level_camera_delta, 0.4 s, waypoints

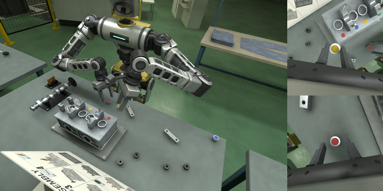R -158 633 650, 19 97 -18, -68 0 -73, 50. L -57 461 436, -32 94 -11, -34 -1 94, 29. Base. Camera 681, 6 68 73, 100 -9 0

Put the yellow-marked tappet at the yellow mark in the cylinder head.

R500500500500500500500 L386488514500549500471 B500500500
